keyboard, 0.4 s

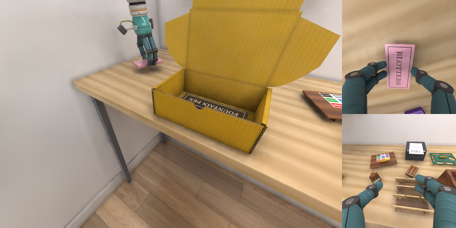R 453 78 18, 34 58 74, 90 1 -43, 69, tips 0 -44 145, 12 43 147, -12 42 146. L -94 184 576, 8 100 4, -53 1 85, 50, tips 0 34 145, 12 -33 146, -12 -33 146. Base. Head 34 39. Camera 1029, 0 63 78, 100 0 0

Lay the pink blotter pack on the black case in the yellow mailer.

L> r59 x15
